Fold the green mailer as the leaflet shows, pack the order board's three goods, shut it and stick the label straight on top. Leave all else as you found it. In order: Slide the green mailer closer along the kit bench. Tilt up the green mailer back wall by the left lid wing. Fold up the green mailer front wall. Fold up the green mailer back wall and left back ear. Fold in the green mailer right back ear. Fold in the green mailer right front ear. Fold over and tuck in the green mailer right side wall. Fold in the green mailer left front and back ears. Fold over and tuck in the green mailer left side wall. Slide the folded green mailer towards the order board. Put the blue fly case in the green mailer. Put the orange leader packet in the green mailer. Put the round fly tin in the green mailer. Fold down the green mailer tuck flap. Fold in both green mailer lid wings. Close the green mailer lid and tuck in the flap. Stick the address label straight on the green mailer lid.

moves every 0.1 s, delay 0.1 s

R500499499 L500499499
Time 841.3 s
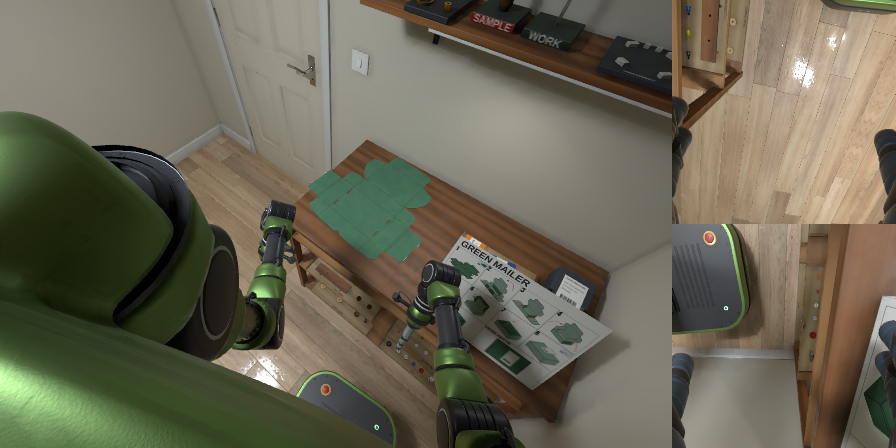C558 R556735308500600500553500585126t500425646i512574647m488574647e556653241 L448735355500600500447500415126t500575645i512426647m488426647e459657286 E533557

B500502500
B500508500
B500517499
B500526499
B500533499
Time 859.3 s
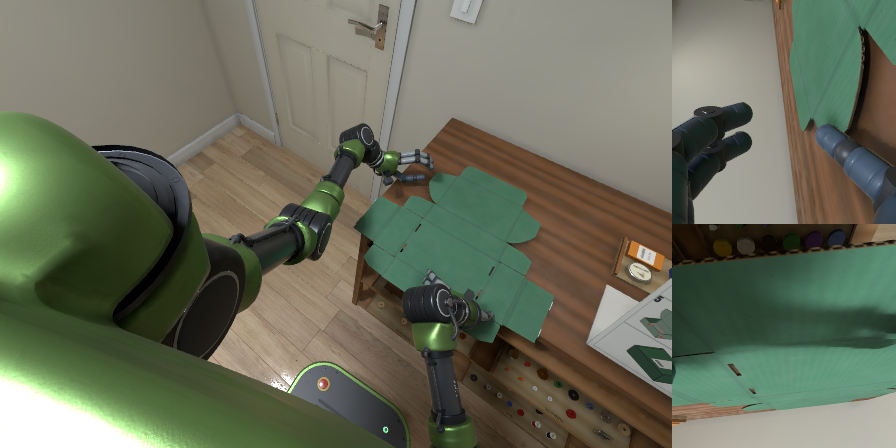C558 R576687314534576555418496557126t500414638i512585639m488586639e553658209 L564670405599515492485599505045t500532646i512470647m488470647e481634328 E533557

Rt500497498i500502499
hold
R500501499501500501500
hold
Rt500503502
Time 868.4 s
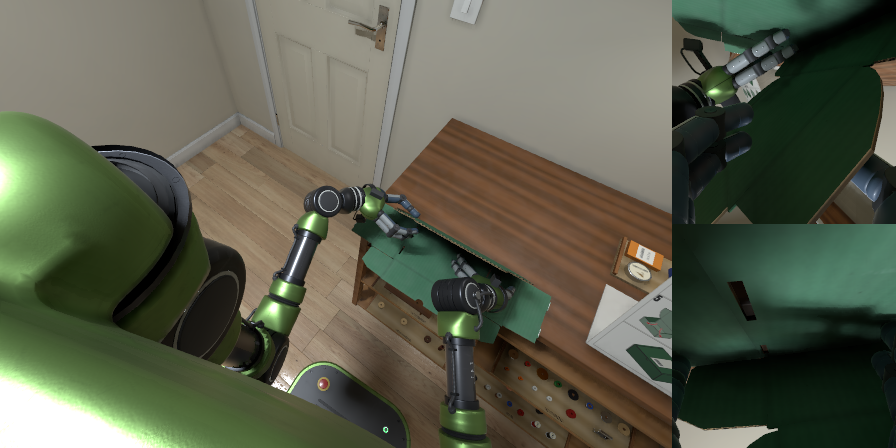C558 R595684328537564567415494553126t500423644i512574646m488572647e554658214 L546658351590530468532507595043t500530645i512470647m488470647e461658274 E533557

Rt500511504 L534477551460504505500
Rt500509503m500499500 L537483554458501506500t500501501
Ri500493503 L537491554459497507500
Rt500507503i500494502m500502499 L537498553460493508500
Rt500505502i500495502m500503499 L536508552462490509500
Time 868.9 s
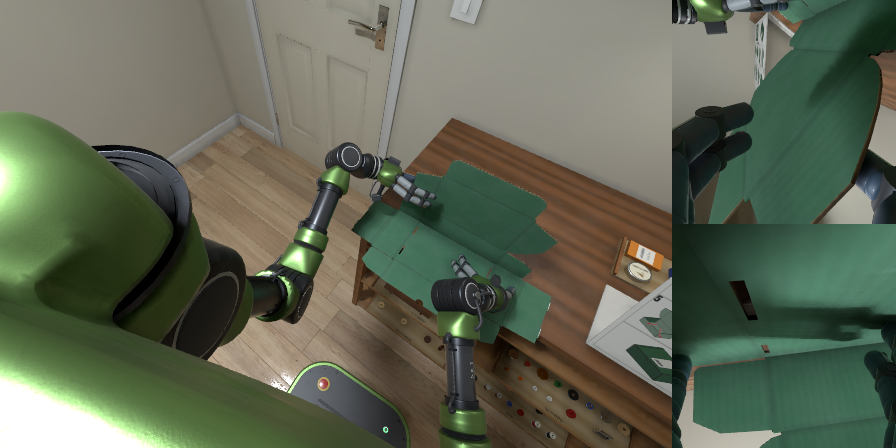C558 R595684327537564567415494553126t500424645i512575646m488567649e553658214 L558651369587513452534554577044t500531646i512470647m488470647e473651304 E533557

Rt500504502i500496502m500504499 L533516552464488509500
Rt500505503i500495502m500502500 L520523551469487510500
Rt500508503i500494502m500499500 L504525552475487510500
Ri500494502 L482521551483490508500
Rt500506502i500495502m500499500 L467514547490493506500
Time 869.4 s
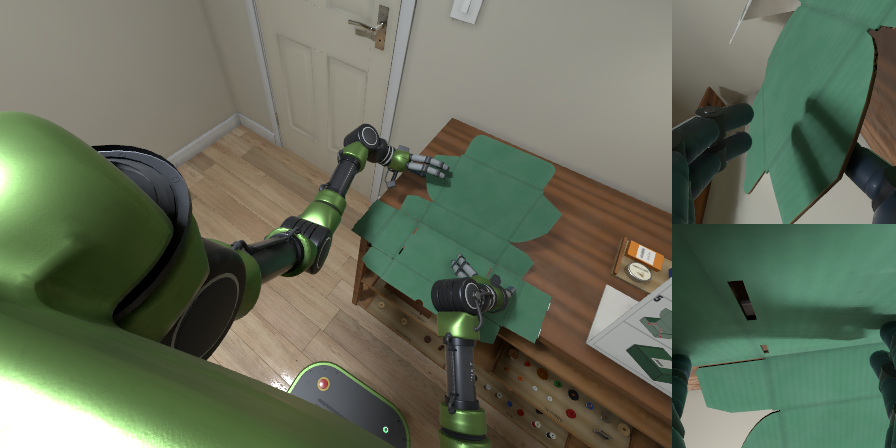C558 R595684327537564567415494553126t500423645i512574647m488570648e553658214 L569656391592501462517587546044t500531646i512470647m488470647e482638324 E533557

Rt500505502i500496501m500502499 L469508533
Ri500495502m500502500 L481503518498498502500
Rt500507503m500501500
Ri500495502m500499500
Rt500508503i500494502
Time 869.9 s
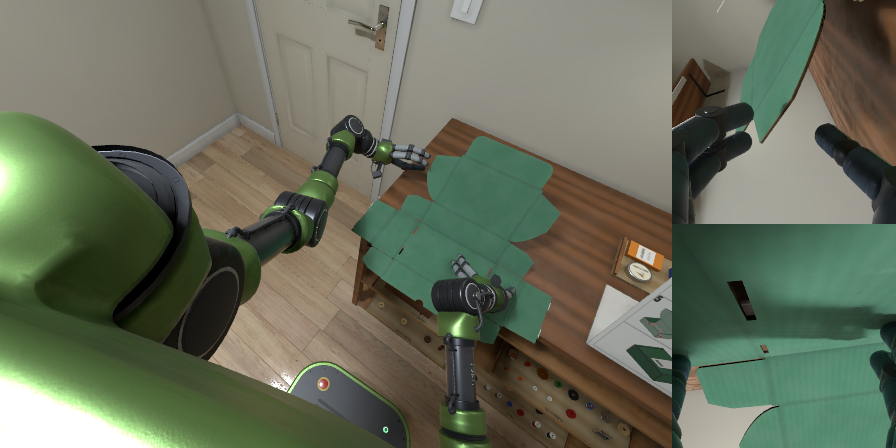C558 R595684327537564567415494553126t500423645i512574646m488570648e554658214 L560660404595502467511592538044t500531646i512470647m488470647e480630333 E533557

Rt500508503m500498500
Rm500500501
Rt500507503
L501501500
Rt500510504i500492503m500497501
hold
Rt500509504i500493503m500499500
Rt500508503 L501500499
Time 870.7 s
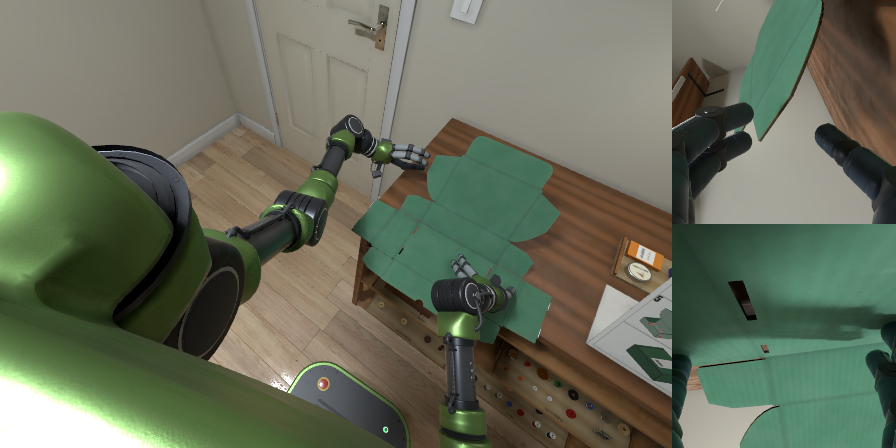C558 R595684327538564567415494553126t500424645i512575646m488567649e553658214 L560660404595503468510592538044t500531646i512470647m488470647e480630334 E533557

Ri500494502m500501499
Rt500506502i500495502m500502499
R500504500t500505502i500496502m500503499 L495498496509502503500
R501496500t500501500i500500499m500507497 L486493491525506508500
R502492504495500504500t500494497i500507496m500513494 L477488483540508513500
R504491510487500508500t500487492i500514491m500518490 L471485475548509516500
R506493517476500514500t500492496i500508496m500509495 L468485468548508517500t500502500i500498500m500499500
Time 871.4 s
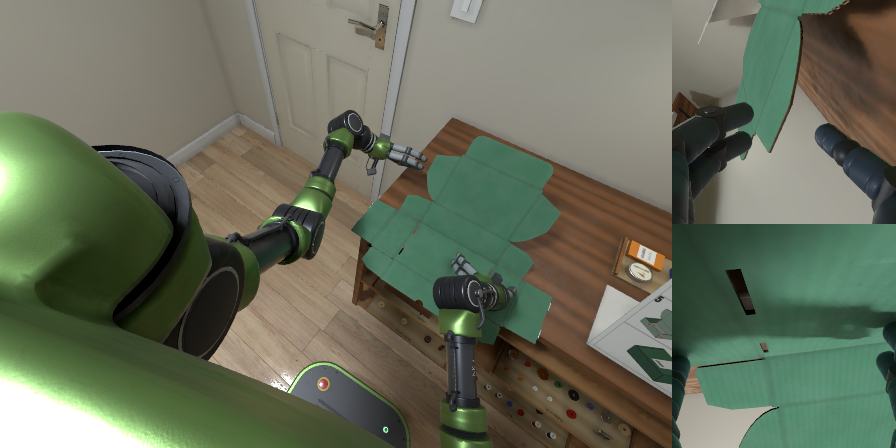C558 R595683327536567565415494553126t500421643i512578644m488577645e553658214 L555659400591521466505579561044t500531646i512470647m488470647e477635328 E533557

R508497523463500520500t500489492i500512492m500512492 L467486462546506517500
R508501526458500523500t500496496i500505496m500505496 L468489459541503516500
R507502525459500523500t500488491i500512491m500513491 L469493455537500515500
R505507518469501518500t500487491i500513491m500514491 L469495452533496513500
R503514510481501511500t500489492 L469495448529493512500
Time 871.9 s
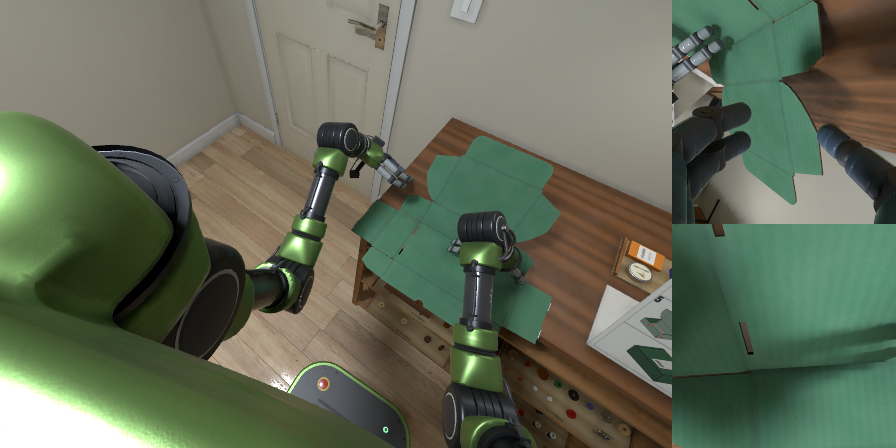C558 R597685336515596523417499555126t500405633i512593634m488594634e559651246 L542656385580558485495530595047t500533646i512469647m488469647e472650304 E533557

R501521502 L469496445525489510500t500501500i500498500m500498500
R500524499 L469498442522484509500
R500520499i500503498 L472502441517480506500
R500517499 L477508441512476503500
L483513444507475500500
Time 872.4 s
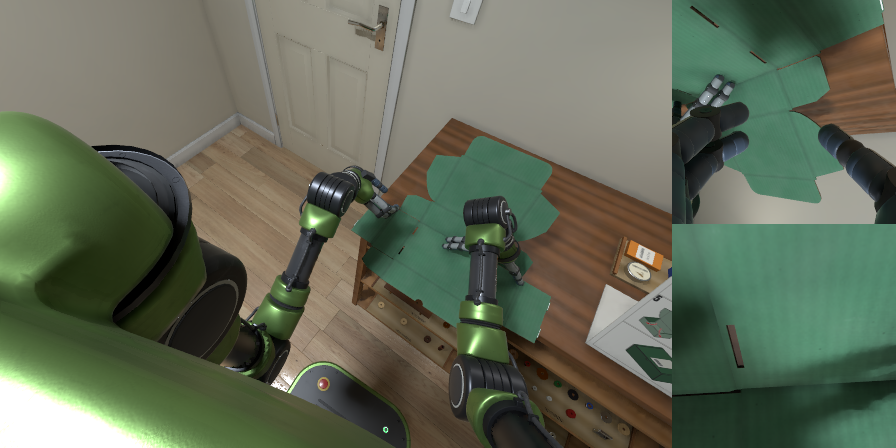C558 R598690338508599513417499556126t500398627i512603628m488603629e563646257 L530656365570568521473497596049t500534646i512467647m488467647e461658273 E533557

L489517447503474498500
L493519449502474496500
L495521449501474496500
Ri500498502 L498526446501474496500
Ri500497502m500499500 L501530442501475496500
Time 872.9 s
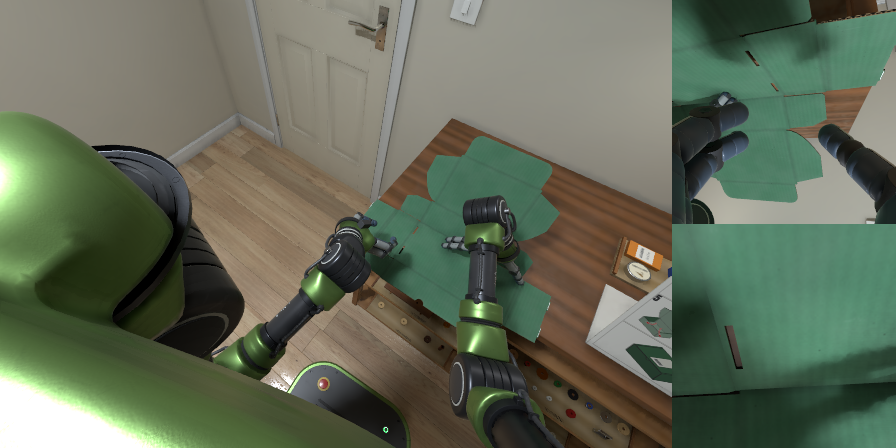C558 R599690339508599512417500556126t500397627i512604627m488603628e563646258 L526664344559565547441495580049t500534646i512467647m488467647e440655254 E533557

L506537437501476496500
Ri500496503 L511543434501478497500
R500514498 L514549442501483498500
L515553458501489499500
Ri500496503m500501499 L514556475500494500500
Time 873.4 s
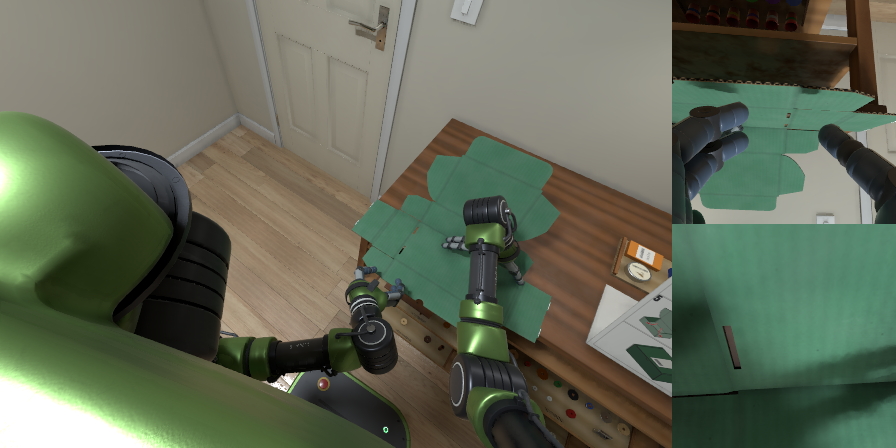C558 R599690339507599513417499556126t500396626i512604628m488601629e563646258 L529679319545561565419497559049t500534646i512467647m488467647e432654268 E533557

L514557489
L514549500
Rm500502498 L515535509
Ri500495503 L517519516
Rt500501501 L518507521
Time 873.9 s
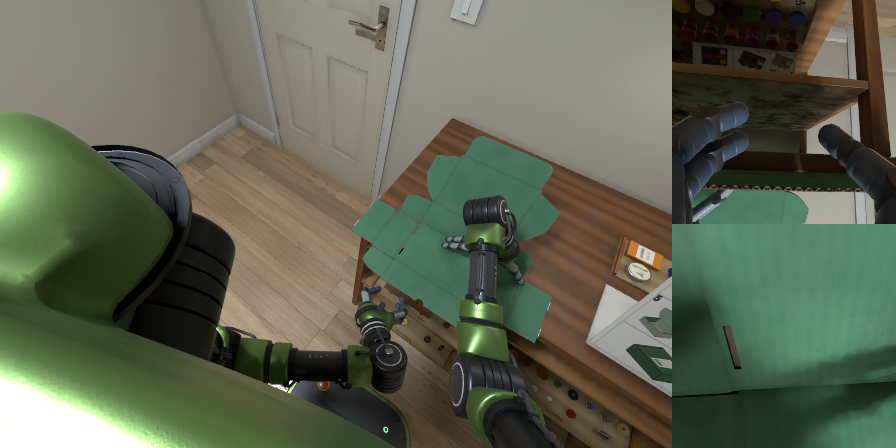C558 R599690339507599513417499556126t500396626i512603628m488601629e563646258 L535698317543561567417497556049t500534646i512467647m488467647e439656271 E533557

Ri500495504 L515493519
L509477510
Rm500503498 L503463503
Rt500503502 L502454502
L506451507
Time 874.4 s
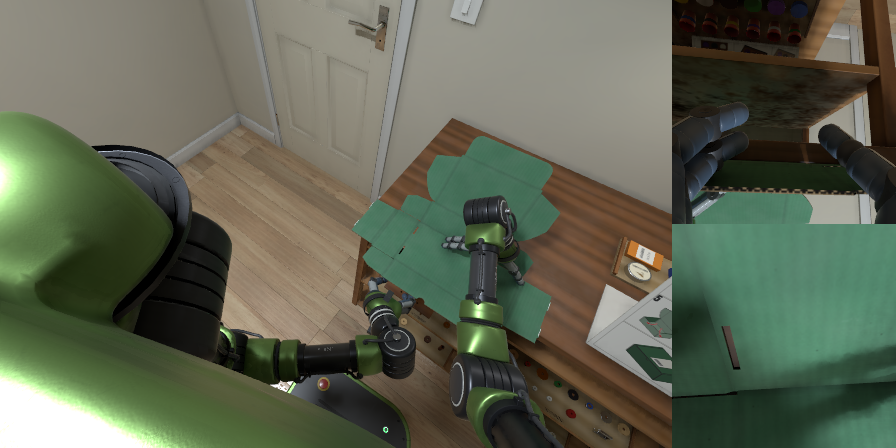C558 R598690339507599513417499556126t500396625i512603628m488603628e563646258 L539692322543562566417497556049t500534646i512467647m488467647e444657269 E533557

Rt500503502m500499501 L511452515
Ri500493505m500498501 L517458523500502499500m500500499
L522468530500505499500
Ri500492506 L526479535500508499500m500499499
Rt500501501 L528490538501509498500
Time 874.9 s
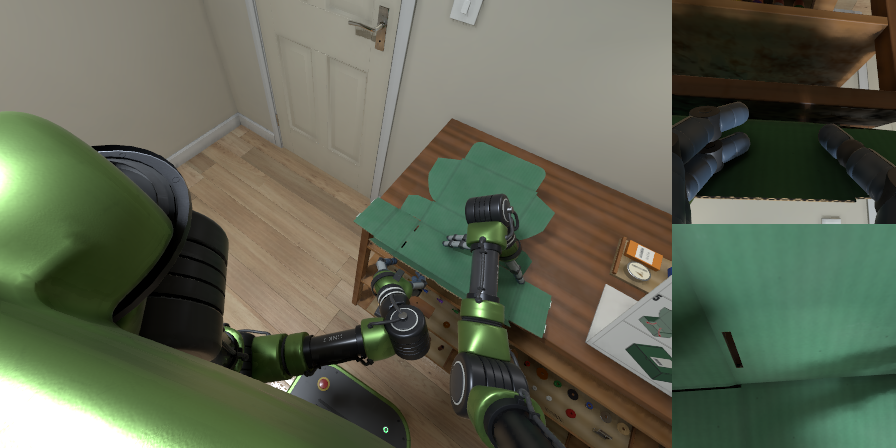C557 R599688340507599514417498556126t500397627i512605627m488601629e563646259 L543676329545562564420497559048t500534646i512467647m488469645e449658269 E533557

Ri500491506 L528499538502509498500
Ri500490507 L525506535502509498500m500497502
L520508527501507498500
Ri500489507 L513505517m500499502
L508503510t500502500
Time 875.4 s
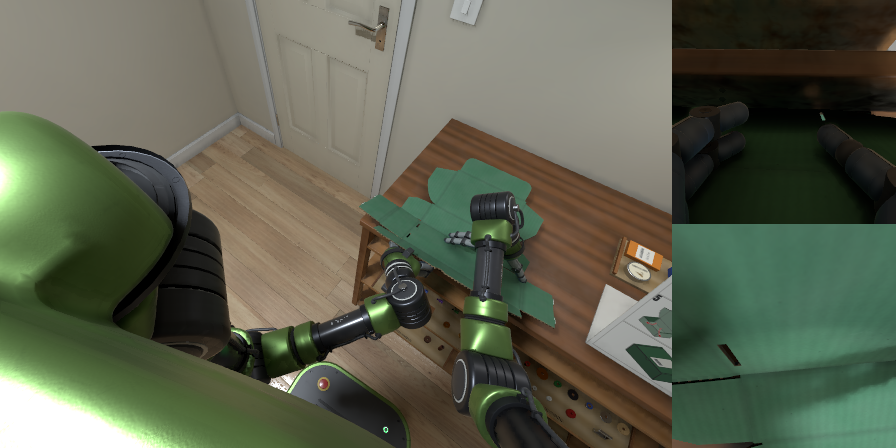C558 R599687340505599515418495557126t500396626i512604627m488601630e564645259 L552676340554560559428497569050t500533646i512467647m488465647e454658269 E533557

Rt500503503i500489508 Lm500502501
Rt500504503i500489508 Lm500503500
Ri500488508 Lm500504500
R496526493496498495500t500505504 Lm500505500
R496527493 Lt500501499m500505499
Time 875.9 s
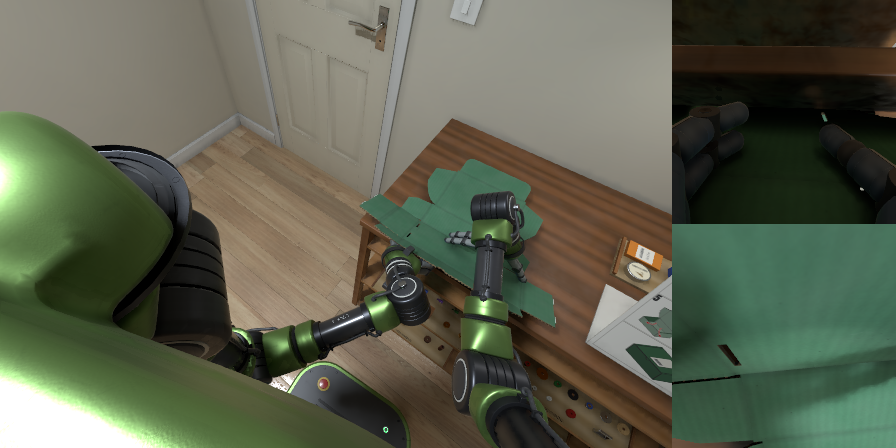C558 R600687341505599515418495557126t500396626i512604627m488601630e564645260 L552676341555559559428497569051t500534645i512467647m488465647e455658269 E533557

Ri500487509 L502499502t500504499i500497500m500502499
Ri500486509 L496495493499497501500t500505500
L489491483498493501500t500505500
Rt500505504i500485510 L482490473498490501500
R496526493 L479493468498489501500
Ri500484510 L478501467498490500500t500499500m500499500
L478510468498491500500
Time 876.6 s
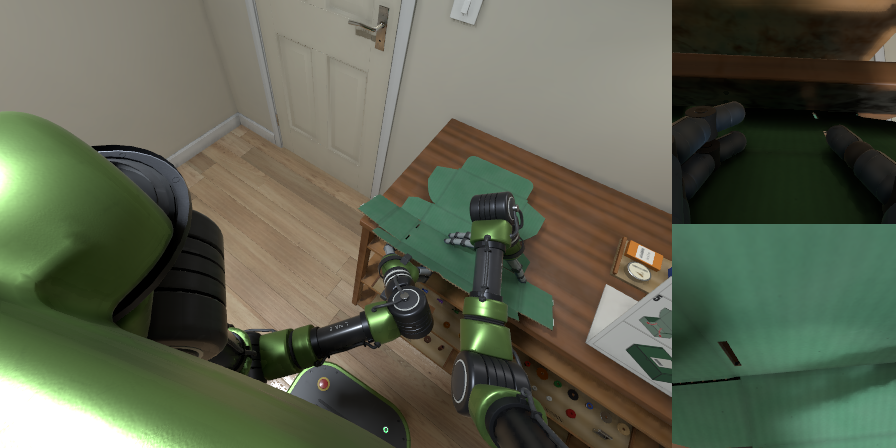C558 R599687340505599515418496557126t500396626i512604627m488601630e564645259 L547674334549561563423497563057t500539645i512464647m488465647e452658268 E533557

L481520472499493500500
L484528477t500499500m500500499
Ri500485509 L488535483t500499500
Rt500506505 L491539488
L495539493m500499500
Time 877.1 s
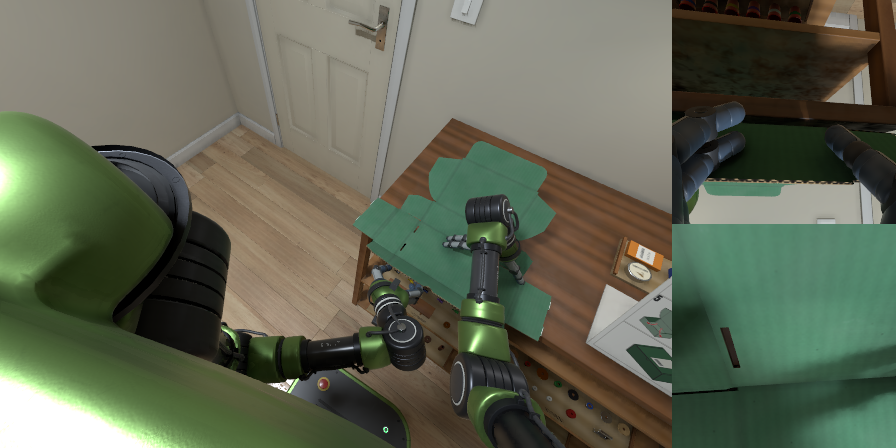C558 R599689339506599513417498556126t500396626i512602629m488601630e563646258 L540682323543561567417496556056t500538645i512464647m488465646e446657269 E533557

L498537497
Rt500507505 L501535501m500499500
L503531504
L504521504
Rt500507505i500487508
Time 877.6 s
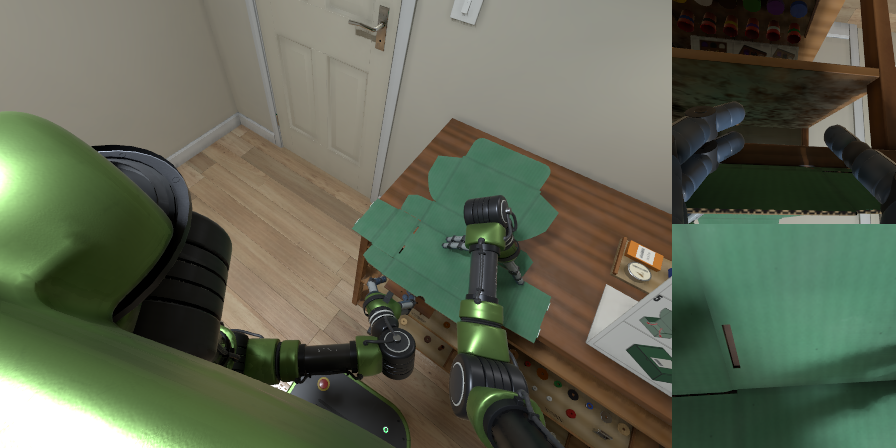C558 R599690339507599513417499556126t500397626i512602629m488601630e563646258 L539696322543561567417497556056t500538645i512464647m488464646e444657269 E533557

Rt500506505 L502505501
hold
Rm500502498
Rm500503498
hold
Rm500502499
Rt500507506m500499501
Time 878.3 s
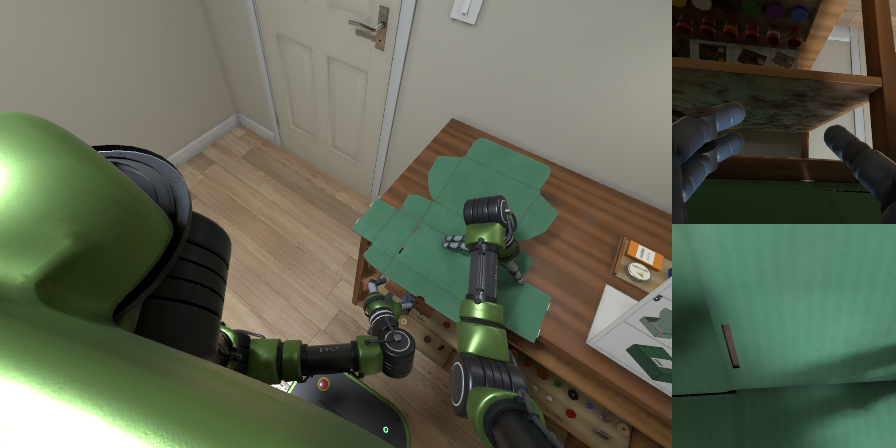C558 R598690339507599513417499556126t500396626i512602629m488604627e563646258 L539699323543561566417497556056t500538645i512464647m488464646e445657269 E533557

Ri500488508 L501501501
Rt500508506
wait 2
L501500500
hold
R500509497
R500498497
R497492493498501500500
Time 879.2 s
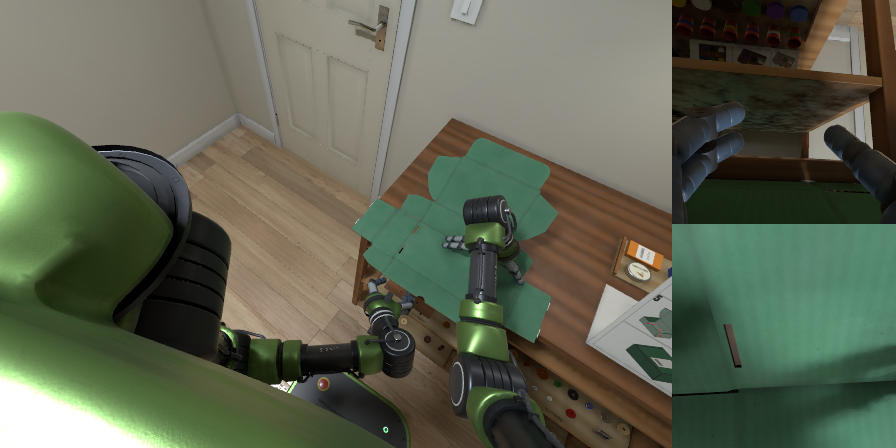C558 R598689339508599513417499556126t500398627i512602628m488603629e563646258 L539699323543561566417497556056t500538645i512464647m488464646e445657269 E533557

R491493484496503501500
R489497481496504502500t500502502
R490503484t500498499i500496503
R494513490t500495496i500499501 L498493497t500498500i500502499m500501500
R497523496t500495496i500501500 L497483496t500491499i500507499m500506500
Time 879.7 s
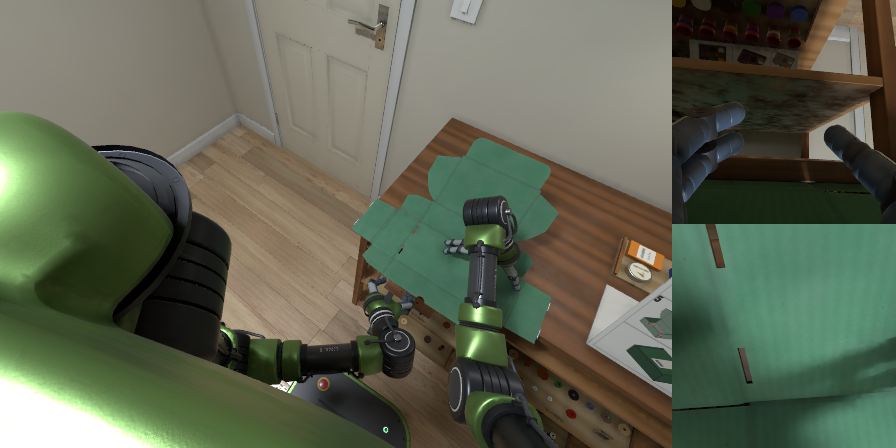C558 R595688333505599509419499559126t500402631i512594634m488603629e562647256 L539699322543562566417497556056t500538645i512464647m488464646e444657268 E533557

R499526498t500496497i500502500 L497472496t500498500i500502500m500502500
R498524498t500498498i500501500 L498464498t500491498i500508499m500508499
Ri500499502 L501460503t500502501i500499501m500500501
R500521497498500499500t500501501i500496504 L506457508500501500500m500499501
L512458515m500497501
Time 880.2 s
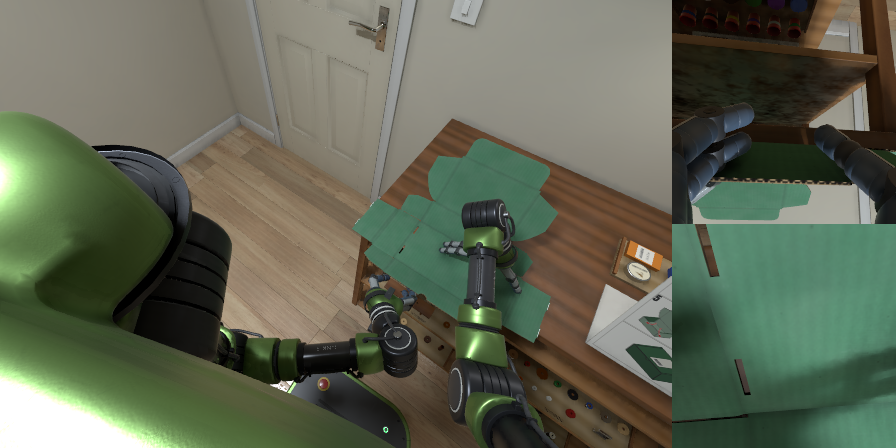C558 R596690334506599509419499559126t500396626i512605627m488603628e563647256 L539687322543562566417497556045t500531645i512470646m488469646e444657269 E533557

Rt500501501i500493506m500498501 L517462521500502499500i500498500m500498500
Rt500502502i500492507 L521470527500504499500
Rt500503503i500491507m500497502 L524479532500507499500
Rt500504503i500491507 L526489534501509499500
Rt500505504i500491507 L525497534501509498500
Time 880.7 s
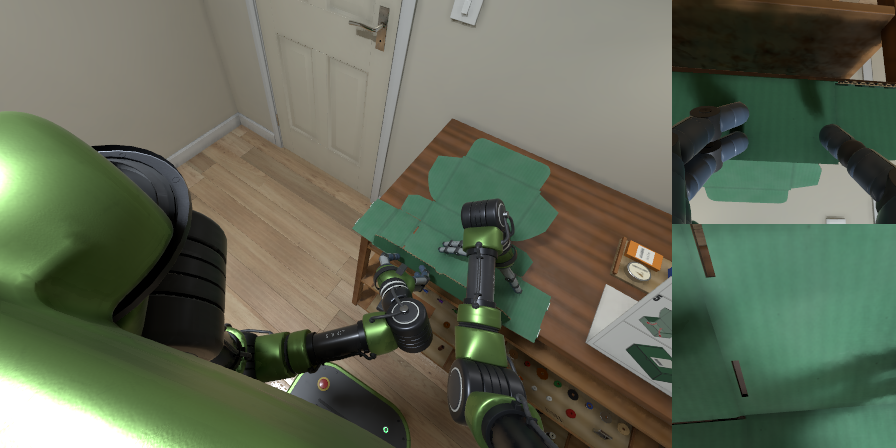C558 R596690335505599509419499559126t500394624i512604627m488602628e563647257 L545675331547562563421497561050t500534646i512467647m488467647e450658269 E533557

Rt500506505i500491507 L523503531502509498500m500499500
Ri500490507 L519508526502508498500
L515509519m500501500
Rt500506505i500489508 L509507511501504499500m500501500
L506505506t500501500
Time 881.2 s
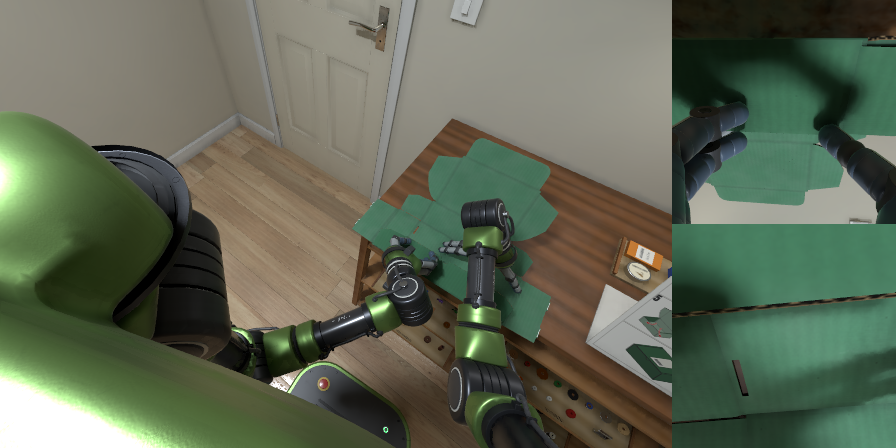C558 R596690335505599509419499559126t500395625i512604627m488602628e563647257 L552675341554559559428497569049t500533645i512467647m488466647e455658269 E533557

R500520496t500507505i500489508
hold
Rt500507505i500488508 Lt500502501
Rt500507505
Ri500487509
Rt500507505 L504500503499503500500t500505501i500497500m500497500
L499485504496511501500t500506501
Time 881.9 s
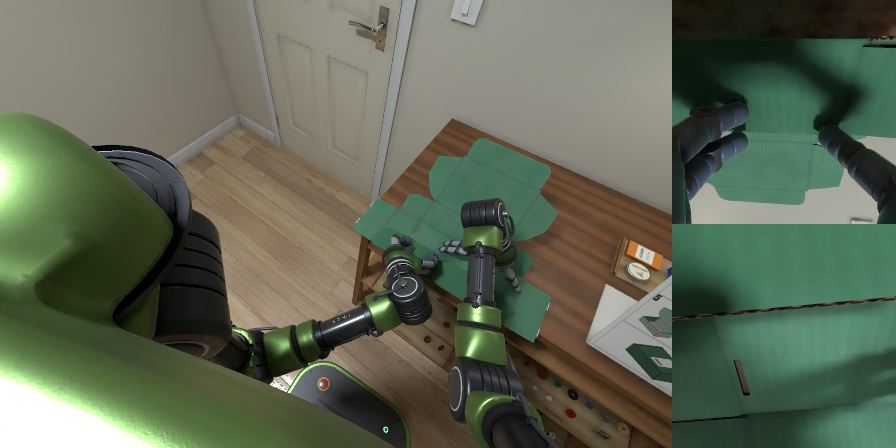C557 R596690335506599509420499560126t500396626i512604627m488602628e563647257 L553676342555559559428497569049t500534645i512467647m488467647e456658269 E533557

Ri500486509 L491468506494521502500t500506501
L476461510494527504500t500505501
Rt500508506i500485510 L464463514496529506500
L463475520498528507500t500499500
Ri500485510 L470488526499528507500t500497500
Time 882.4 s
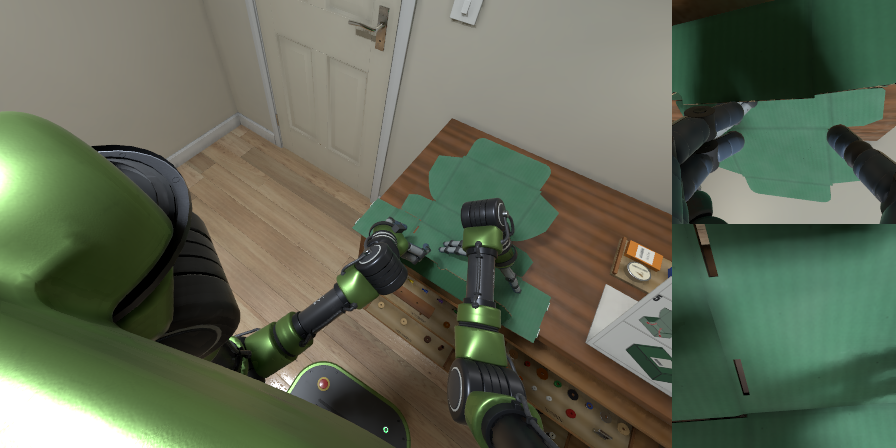C558 R596690334506599509420499560126t500396626i512604627m488602628e563647257 L545664344566566537451500587059t500540646i512464647m488464647e451658265 E533557

Ri500484510 L479496532499527507500
L486501538499527506500
L492503544499527507500
Rt500509506i500483510 L497507550499527507500
L505512555500523506500
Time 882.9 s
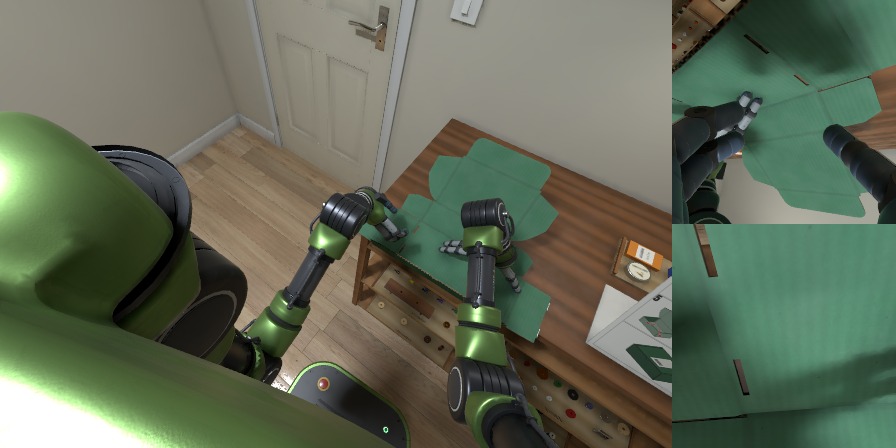C558 R596690334506599509420499560126t500396626i512604627m488602628e563647257 L537663357568573510487499599056t500537646i512464647m488464647e458658267 E533557

L513519557500519504500
Rt500509506i500483510 L519528557500514503500
Ri500483511 L523535556500510503500
L524539549
Ri500482511 L524540540
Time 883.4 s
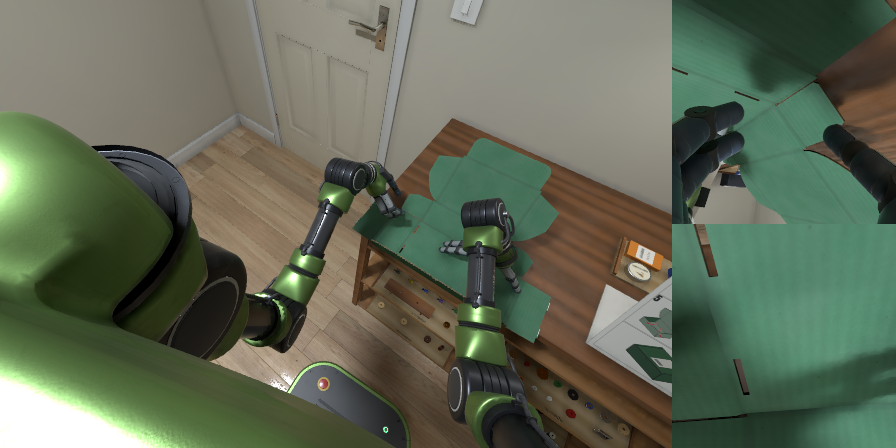C558 R596690334506599509420499560126t500397626i512604627m488602629e562647256 L542673379564576493511500599056t500537646i512464647m488464647e469656289 E533557

Rt500509507 L523533525
L523523510500500500500
Ri500481511 L527512493
L530504480
L523495473
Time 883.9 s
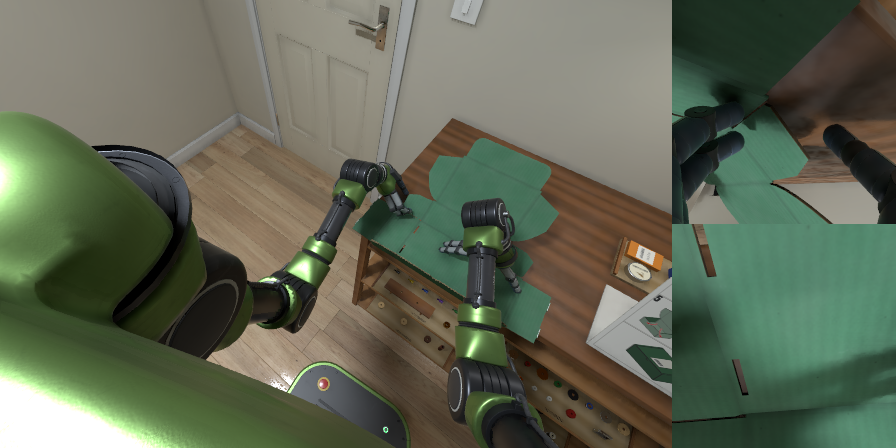C558 R596690334505599509420499560126t500396626i512603628m488602629e562647256 L552683386564576492512500599056t500537646i512464647m488464647e474653298 E533557

Rt500511508 L513488470
L503479470
L500473469t500500499
Rt500511508 L506474466
Ri500481511 L515477465
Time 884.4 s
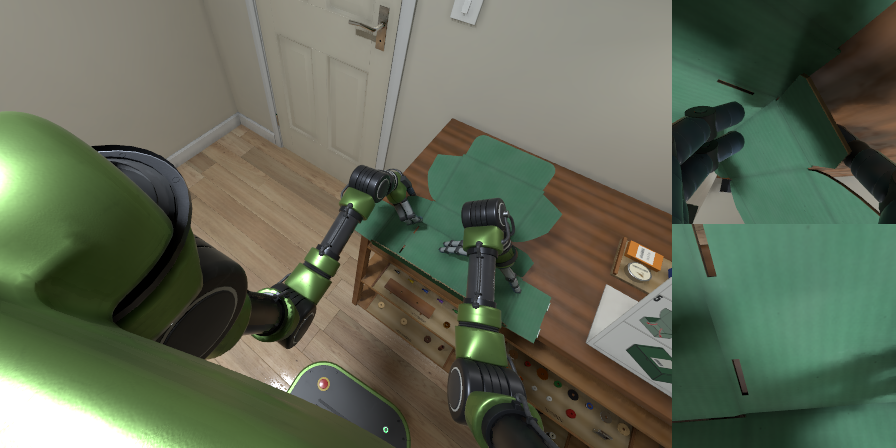C558 R596690334505599509420499560126t500396626i512603628m488602629e563647256 L555676374564576493512500599056t500538646i512464647m488464647e473655291 E533557

Rt500512508m500501500 L524487466t500499500
Rm500501500 L531494471t500498500
Rt500512508m500499500 L533504479
Rt500511508m500498501 L531508486t500499500i500498500m500498500
L513505495
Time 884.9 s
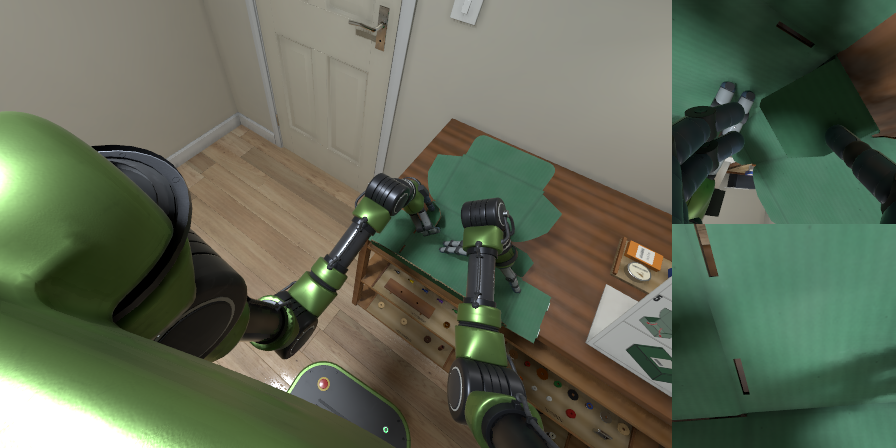C558 R596690334506599509420499560126t500397627i512603628m488603628e563647257 L565672362564576493512500599057t500538645i512464647m488464647e474656287 E533557

L492499503t500503500i500496500m500496500
L473497512t500508500i500493500m500493500
Ri500480512 L464501521499501500500t500506500i500496500m500496500
L469508526495507499500t500513500i500490500m500490500
L479515528490514497500t500504500i500496500m500496500
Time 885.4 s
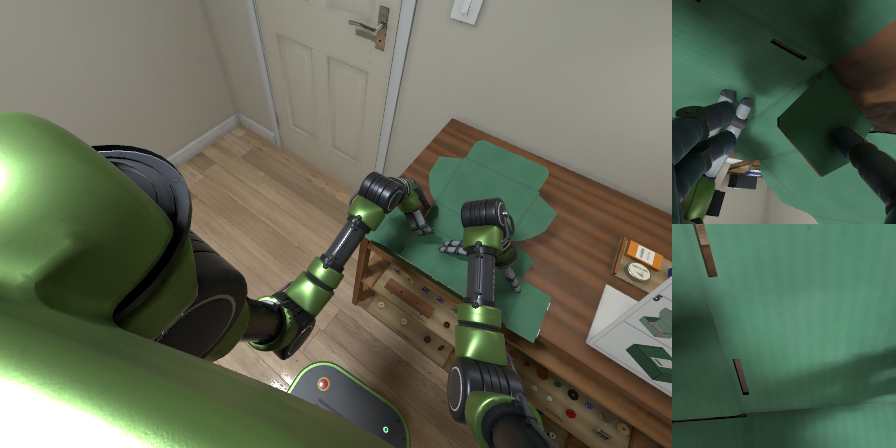C558 R596690334506599509420499560126t500397627i512603628m488602629e562647257 L559672365564576492512500599069t500544645i512458647m488458647e473656287 E533557

L492520527486518496500t500509500i500489500m500489500
L501522523486518496500t500510500i500488500m500488500
L512520512488513498500
L520517500492507500500t500500499i500500499m500499500
L526512490496504501500t500497500m500503500
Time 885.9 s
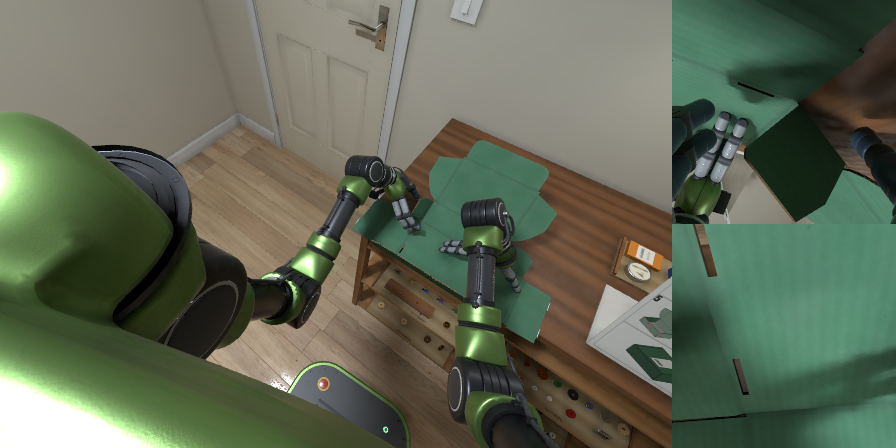C558 R596690334506599509420499560126t500397626i512603628m488602629e562647256 L557680373563570466533516593098t500558646i512443647m488443647e476652300 E533557

L526507484502503499500i500502500
L516500480511500495500t500496500i500504500m500504500
Ri500479512 L506495479519495491500t500498500i500502500m500500499
L500495482518492492500m500499500
L501497487512491494500
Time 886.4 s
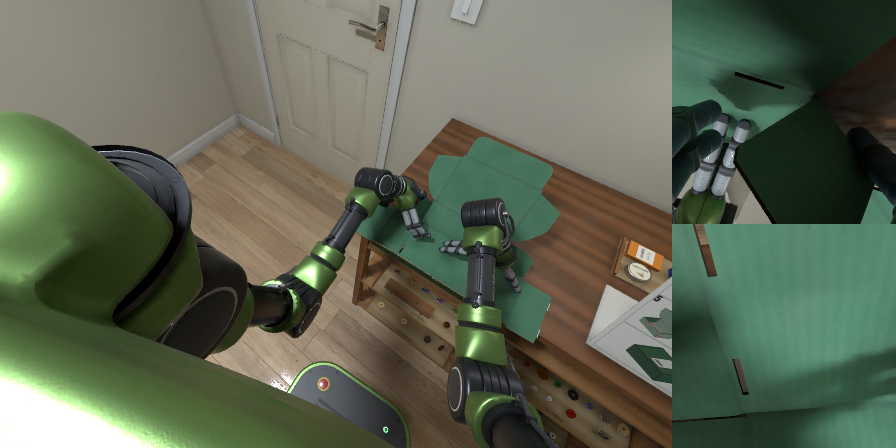C558 R595690334506599509420499560126t500397626i512603628m488602629e562647256 L564681367566570473534504594089t500554645i512449646m488447647e476653296 E533557

L502499492507493496500
L502501495504496497500
L500502493506496496500m500501500
L499503489509496495500m500502500
L497506487509497495500i500499500
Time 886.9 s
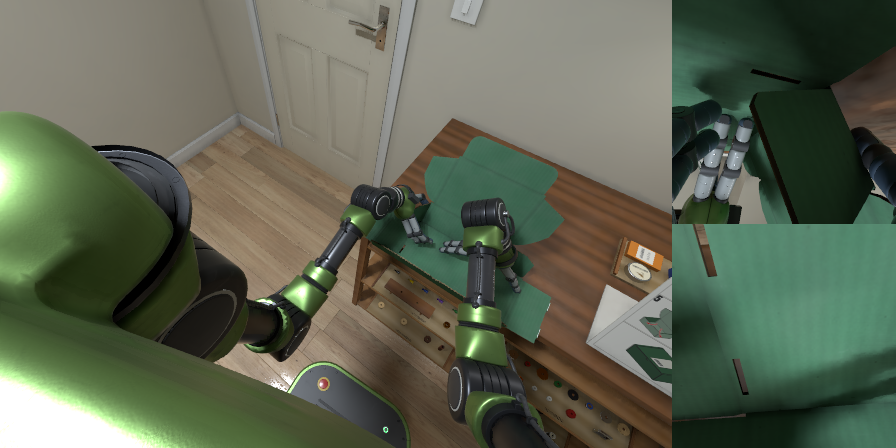C558 R596690334506599509420499560126t500397626i512603628m488602629e562647256 L563680364572568487525492596090t500555645i512449646m488446647e471656286 E533557

Ri500479512 L496509488507498496500
Ri500479513 L498508492
L499508495502500500500t500496501
Rt500512509 Lt500495501
Ri500478513 Li500495500
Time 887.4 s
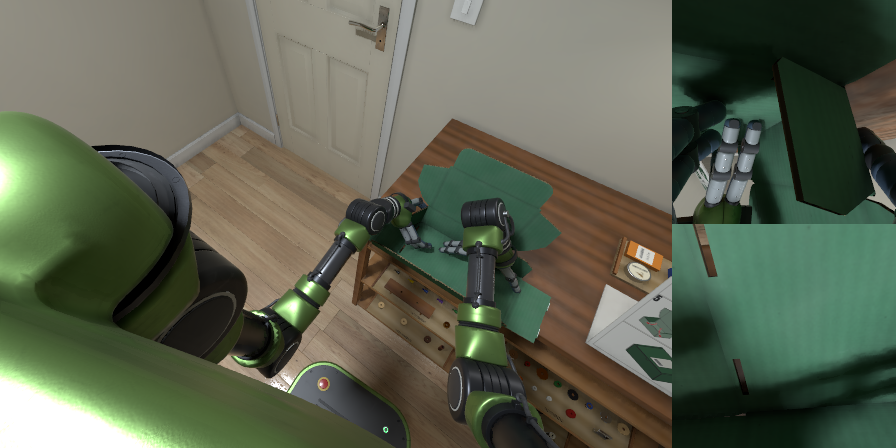C558 R596690334506599509420499560126t500397626i512603628m488602629e563647257 L562681361576565494522484596089t500556645i512452646m488447647e466658279 E533557

Lt500494501i500494500
Lt500494501i500493500
Rt500512509 Lt500493501
L501509498t500493501i500492500
L501510498i500491500
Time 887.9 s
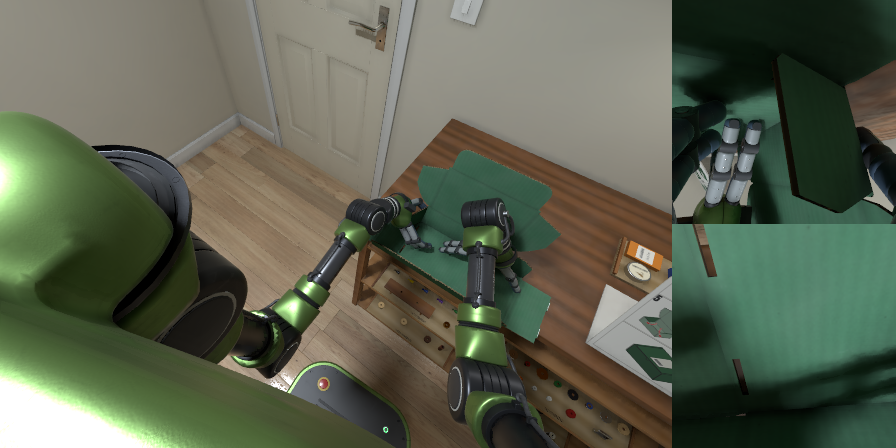C558 R596690334506599509420499560126t500397626i512603628m488602629e563647257 L562681361576565494521484596088t500554645i512452646m488447647e466658279 E533557

Lt500494501i500490500
hold
Li500489500
Lt500495500i500488500
Rt500513509 Li500487500
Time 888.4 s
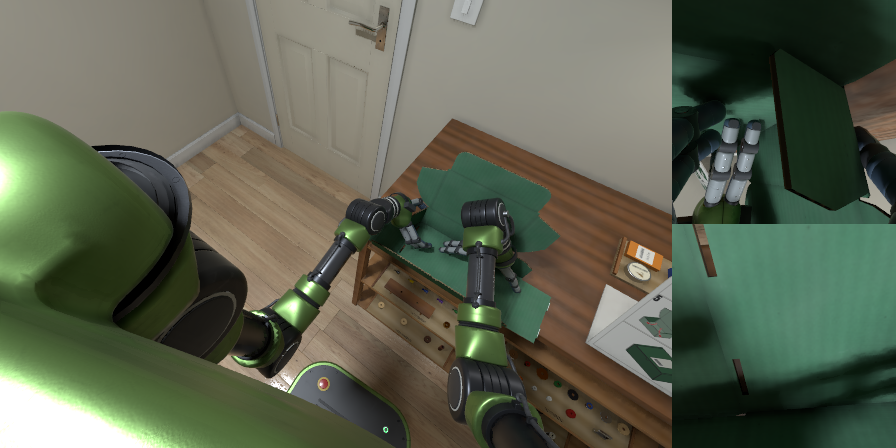C558 R596690334506599509420499560126t500397626i512603628m488602629e563647257 L562681361576565494521484596086t500553646i512452646m488447647e466658279 E533557

Ri500477513
Li500486500
R500519496m500500499 Li500485499
R500510497i500477514m500500499 L501511497t500497501i500484499
R501498497499498499500t500512508i500483510m500495503 Lt500498501
R503488498501494498500t500515510i500483510m500487508 Li500483498
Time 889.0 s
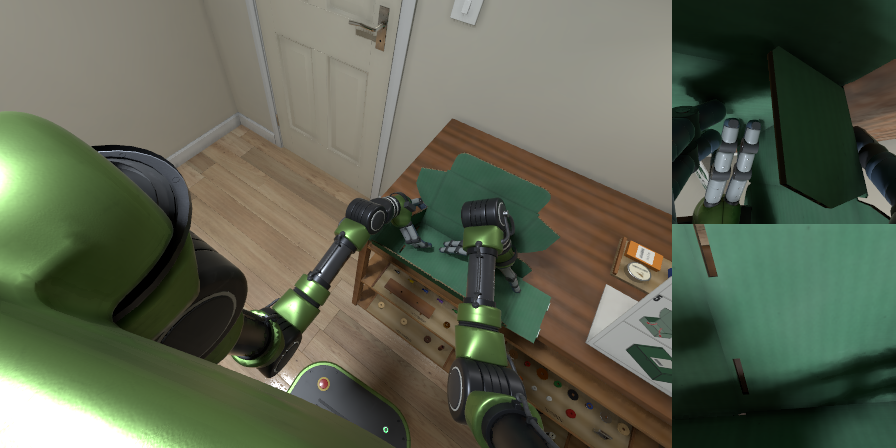C558 R596690334506599509420499560126t500398627i512602629m488601630e563647257 L562681361576565493522484596085t500551646i512452647m488447647e466658279 E533557

R506478498505489497500t500513509i500486509m500487508 Lt500498500i500483498
R509467487512486495500t500512509i500487509m500488508 L500510496t500498500i500483498
R511458472520484493500t500511508i500489508m500488508 L500509495i500483498
R515459459525482493500t500511507i500488507m500489507 Lt500499500
R521464455527479492500t500513505i500487505m500488506 Li500483498
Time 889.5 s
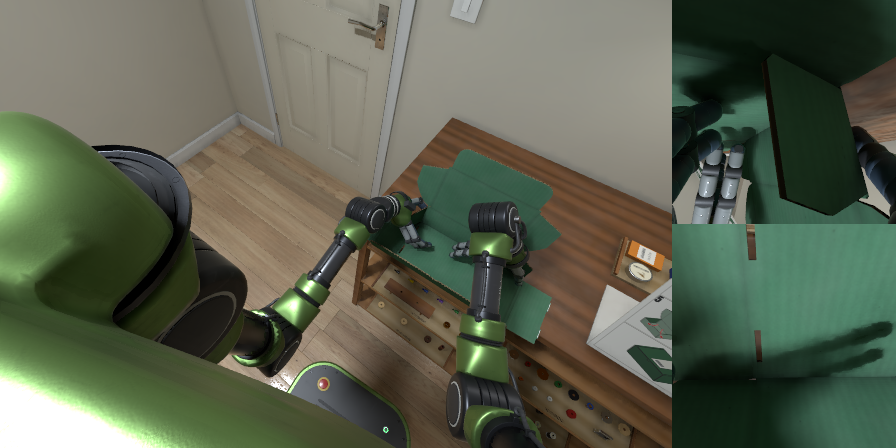C558 R597680330507598519412497548126t500416640i512584641m488584640e561651247 L562681361575565493522485596086t500552646i512449647m488447647e466658278 E533557

R527476460524475493500t500514503i500488503m500488504
R532488469520471494500t500511501i500491502m500490502 Lt500500499
R535496478517466496500t500512500i500486501m500488501
R536501483515463497500t500511500i500487500m500488500
R532505488514461497500t500511500i500489500m500488500 Lt500500501
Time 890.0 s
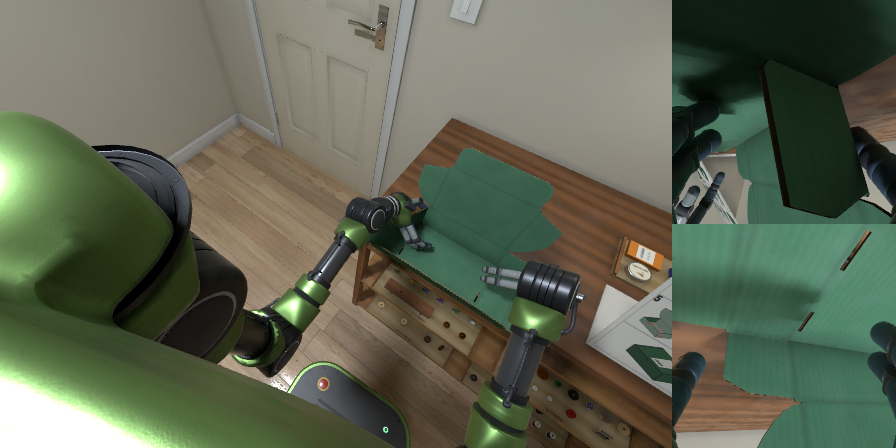C558 R608671318500587550401493512113t500435646i512565647m488566647e557658221 L562681361575565493522485596088t500552645i512447646m488447647e466658279 E533557

R528509493514463497500t500511500i500489500m500489500 Lt500500501
R526512503512470497500t500511500i500488500m500488500 Li500486499
R525513513510479497500t500511500i500488500m500488500
R522509521506488498500t500511500i500488500m500488500
R515506525t500510500i500490500m500489500
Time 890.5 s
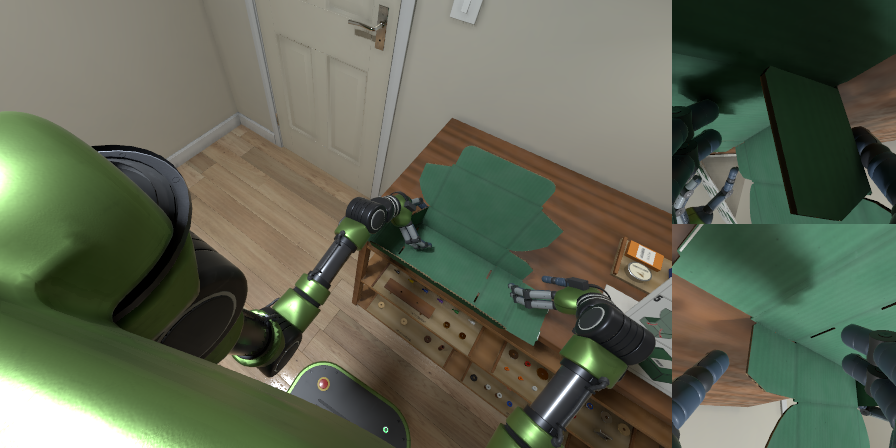C558 R619675317476578558406498465077t500453646i512546647m488547647e560658218 L562681361575565493522485596089t500554646i512447646m488447647e466658279 E533557

R497502526t500503500i500497500m500497500 Li500487499
R479501525t500502500i500498500m500498500 Lt500498500
R468501516t500502500i500498500m500498500
R466502505t500506499i500495499m500495499
R466502491t500502500i500499500m500499500
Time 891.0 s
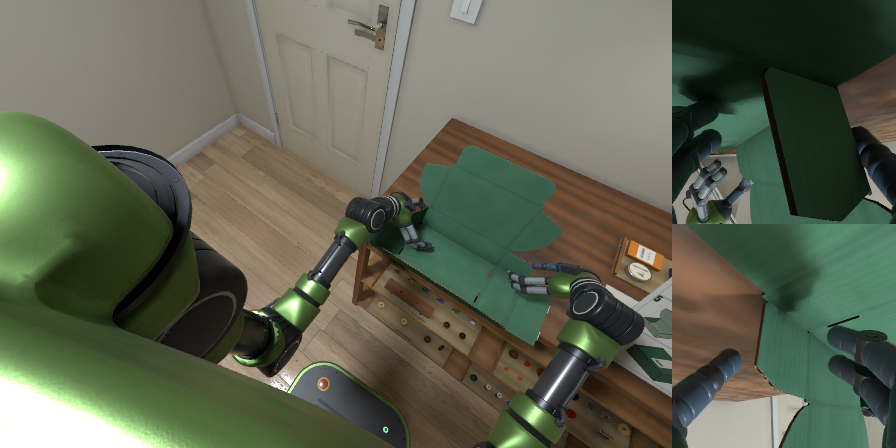C558 R617676327474577559408500460060t500461646i512538647m488539647e562657223 L562681361575566492522485596089t500553646i512447646m488447647e466658278 E533557

R465500481t500505499i500496500m500496500 Li500488499
R460500482t500499500i500501500m500499500
R456499489t500499500
R456500503t500498500i500501500m500501500
R460500515 Li500489500
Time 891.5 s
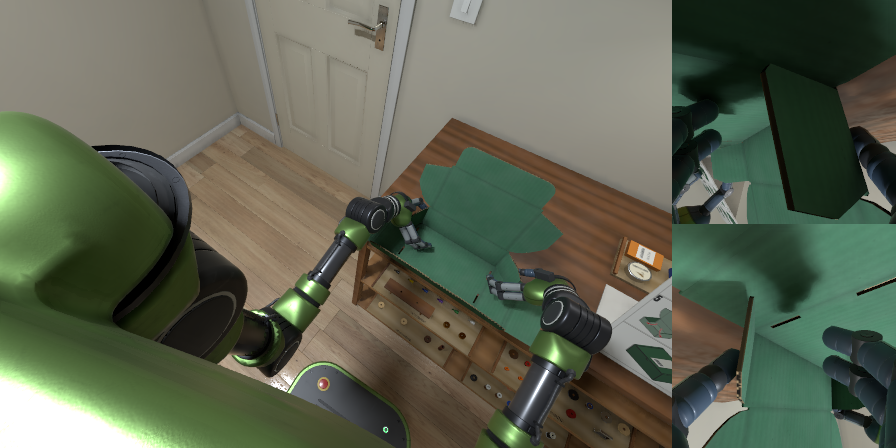C558 R602676322475577559408500461056t500463645i512536646m488535646e554658213 L562681361575566492523485596088t500553646i512447646m488447647e466658279 E533557

R468501524t500501500
R477500527t500500501i500497500m500497500
R489499518t500504500m500497500
R499498507t500507499i500495499m500495499 Li500490499
R503498499t500510498i500493499m500493499 L499509497
